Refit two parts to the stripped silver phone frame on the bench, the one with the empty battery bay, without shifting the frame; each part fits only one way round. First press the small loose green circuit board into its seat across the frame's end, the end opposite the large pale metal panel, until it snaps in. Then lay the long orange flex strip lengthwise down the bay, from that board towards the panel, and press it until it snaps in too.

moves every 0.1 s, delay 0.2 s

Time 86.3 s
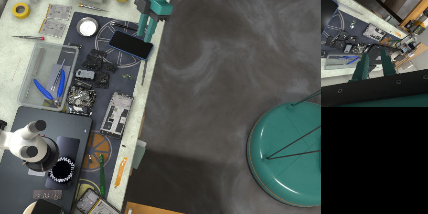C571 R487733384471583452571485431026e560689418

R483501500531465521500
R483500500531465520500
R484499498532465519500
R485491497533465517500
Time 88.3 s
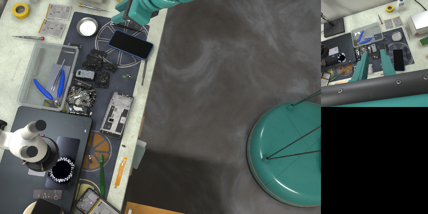C571 R472696379435574516524500597026e565661388

hold
R501499498
R502498497
hold
hold
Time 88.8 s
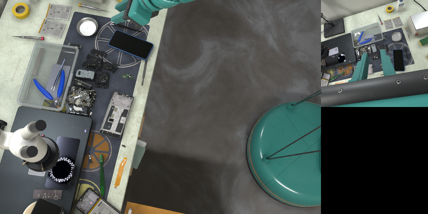C571 R473695379435574516524500597026e565661388

hold
R501500499
R501502499
R501506499e499506498
R501510499
R501514499e499514499
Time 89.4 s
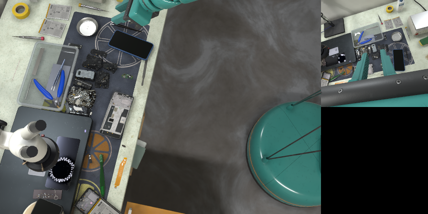C571 R473696379435574516524500597026e565663388

R501517499e499518498
R501521498e499523498
R501523499e499524499
R501527499e499526499
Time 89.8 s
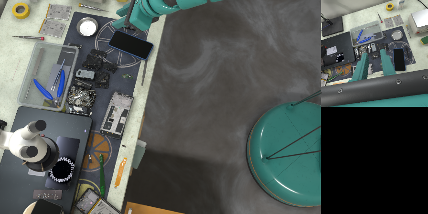C571 R473703379435574516524500597026e565670388

R501527499e499525499
R501524499e499524499
R501523499e499524499
R501522499e499523499
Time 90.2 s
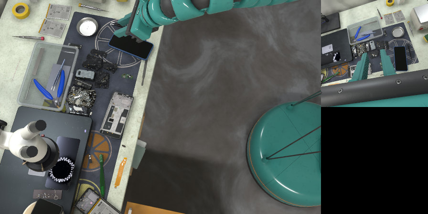C571 R473714379435574516524500597026e565681388

R501523499e499524499
R501523499e499524499
R501523499e499523499
R501522499e499523499
